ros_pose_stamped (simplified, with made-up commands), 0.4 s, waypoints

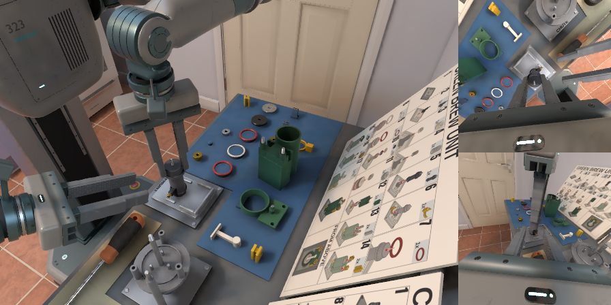R 452 -153 85, 39 85 -35, 91 -42 0, 46. L 486 -79 93, 0 0 -100, -60 -80 0, 33. Camera 808 -386 538, -38 61 -70, 87 49 -4
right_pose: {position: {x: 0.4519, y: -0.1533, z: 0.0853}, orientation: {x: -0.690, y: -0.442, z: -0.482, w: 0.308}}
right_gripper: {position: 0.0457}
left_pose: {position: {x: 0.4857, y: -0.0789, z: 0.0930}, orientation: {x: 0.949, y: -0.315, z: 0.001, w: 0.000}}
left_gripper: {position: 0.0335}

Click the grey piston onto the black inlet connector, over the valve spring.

right_pose: {position: {x: 0.4528, y: -0.1538, z: 0.0855}, orientation: {x: -0.690, y: -0.442, z: -0.483, w: 0.308}}
left_pose: {position: {x: 0.4853, y: -0.0780, z: 0.0988}, orientation: {x: 0.949, y: -0.316, z: 0.000, w: 0.001}}
left_gripper: {position: 0.0237}
